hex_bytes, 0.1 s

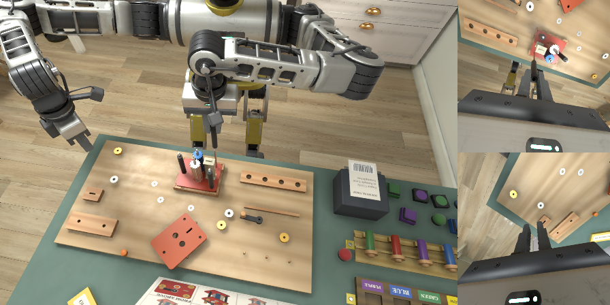R -357 558 381, 0 100 0, 66 0 -75, 15. L -38 514 396, 1 100 0, -100 1 6, 13. Base. Camera 742, 0 84 54, 100 0 0

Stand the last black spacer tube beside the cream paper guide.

800800800800800800DE18027FF812800800800FFC800800800
